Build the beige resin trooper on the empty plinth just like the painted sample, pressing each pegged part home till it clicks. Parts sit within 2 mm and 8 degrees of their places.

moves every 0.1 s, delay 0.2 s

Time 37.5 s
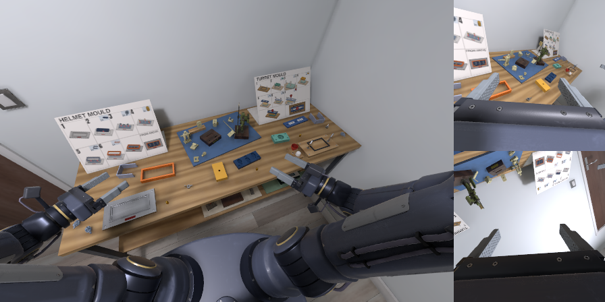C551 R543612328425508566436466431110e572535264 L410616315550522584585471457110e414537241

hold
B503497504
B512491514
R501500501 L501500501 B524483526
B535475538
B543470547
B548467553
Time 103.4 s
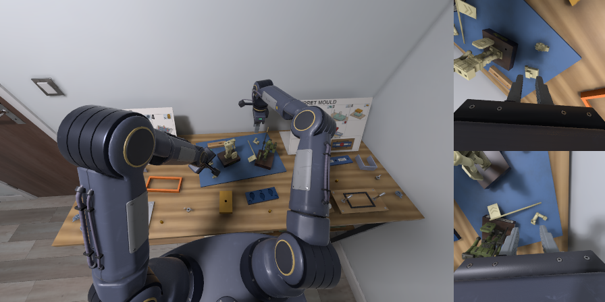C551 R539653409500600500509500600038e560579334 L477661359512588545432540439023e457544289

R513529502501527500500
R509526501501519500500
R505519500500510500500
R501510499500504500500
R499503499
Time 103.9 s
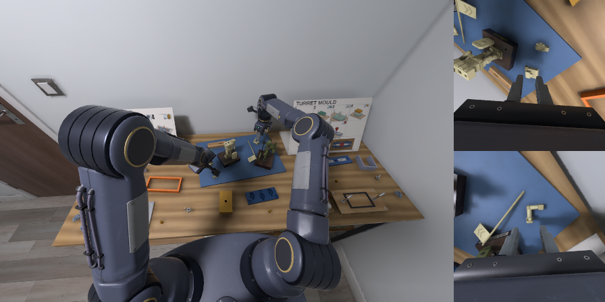C551 R546670410500600500558500582038e563587337 L477661359512588545432540439023e457545289

R499500499
hold
hold
R499502498
R499507498
R500513498
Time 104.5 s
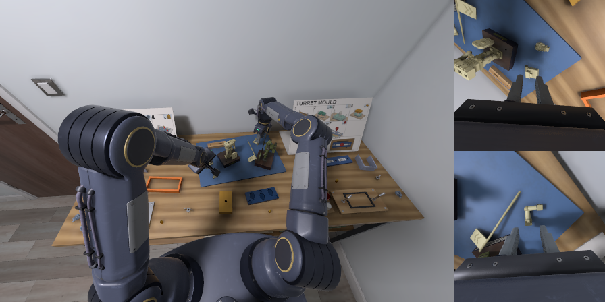C551 R547673410500600500561500580038e563589338 L477661359512588545432540439023e457544289

R500516498
R500513498
R499509498
hold
hold
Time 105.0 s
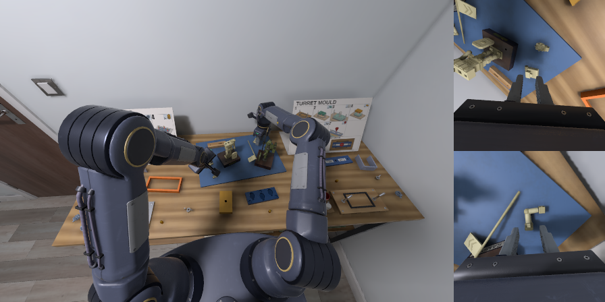C551 R547679410500600500561500580038e564592338 L477661359512588545432540439023e457544289

R500499499501501500500
R500499499501501500462
hold
hold
hold
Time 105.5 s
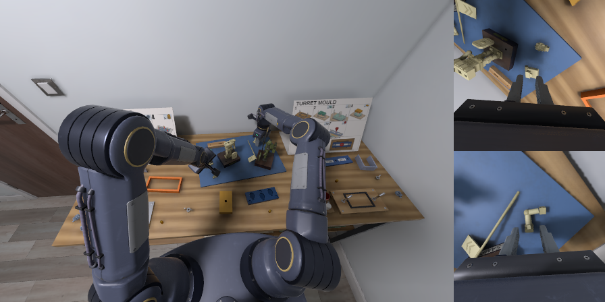C551 R547681410500600501561500579038e564593339 L477661359512588545432540439023e457544289

hold
hold
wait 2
R499496499
R499491499
R498483499500498500500
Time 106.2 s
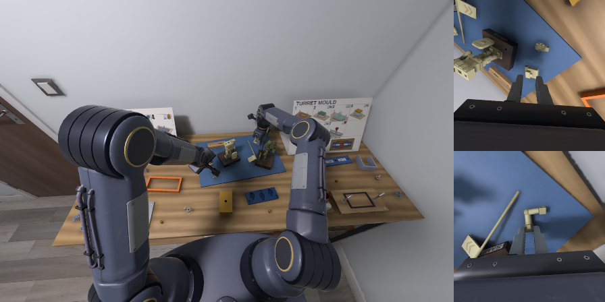C551 R547681410500600501561500579015e564593339 L477661359512588545432540439023e457544289

R496476498500495501500
R490466497502488503500
R485458496503481505500
R480450496504474506500
R476448495506470507500
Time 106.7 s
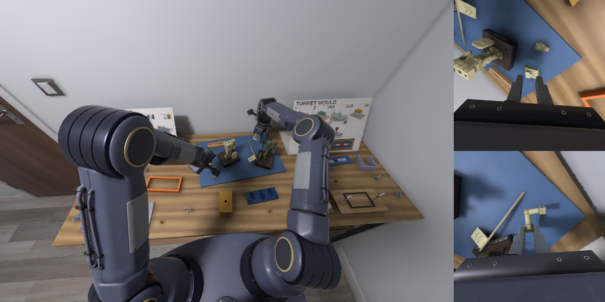C551 R545671410498600501554500584015e565587336 L477661359512588545432540439023e457544289

R474446495508468507500
R475446494508468507500
R475446495509468506500
R475446495511468506500
R474446495512468506500
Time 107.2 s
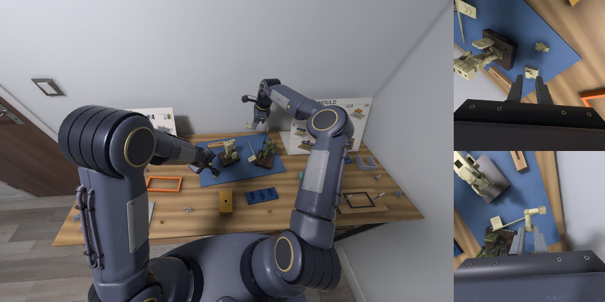C551 R533643408483598508503492600015e569575330 L477661359512588545432540439023e457545289

R474445494513469505500
R474445495514469505500e499495496
R474446494515469504500
R474449494516471503500
R470450493517470503500
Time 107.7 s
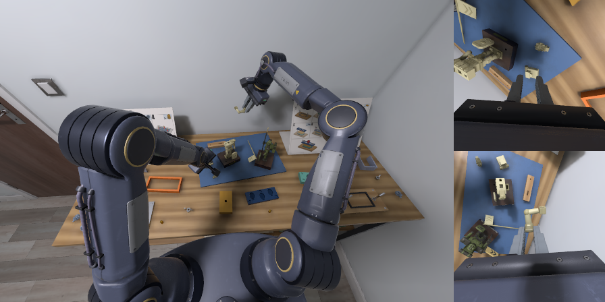C551 R519614406467593515449468580015e570568325 L477661359512588545432540439023e457544289

R465462490518471503500
R458474487519472503500
R452485483520473502500
R447493480520473501500
R445497479521474501500
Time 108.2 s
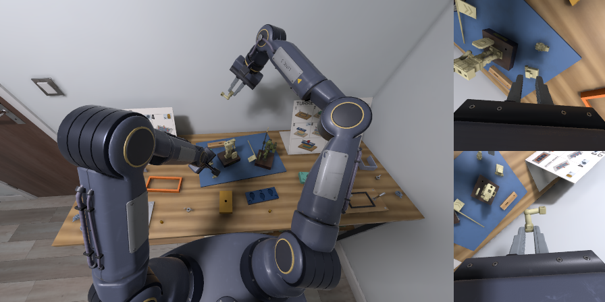C551 R502591401452585522420447529015e567564323 L477661359512588545432540439023e457544289

R444498478523475501500 L499500499500500500504
R444498478524475501500
R445498478524476501500 L500499497
R445498479524477500500 L500499490500499497500
R447498479525478500500 L500499480500499494500
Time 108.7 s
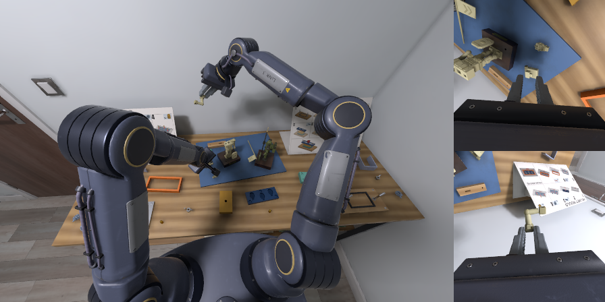C551 R472589391439574528422448466015e565564324 L477661359512589545432540439023e457544289

R453505481527479499500 L498497468499498490500
R466514485527480499500 L496494462499498487500
R484524490525482499500 L491488470498498485500
R499532496523485499500 L486483484498498485500
R507536499522487499500 L481478495498498486500
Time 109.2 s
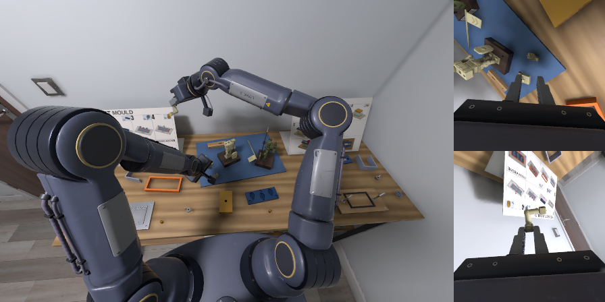C551 R447592381427560532446478419015e559567328 L476659347523587544439549437027e444541285

R510535499521488499500 L478474505497498487500e441509479
R511534499520488498500 L476471511497498488500e455508478
R512538500522488498500 L475468515497499487500e464508479
R515547500526488498500 L469462518496499484500e468508480
R514544500526489498500 L469464521496499484500e475510488
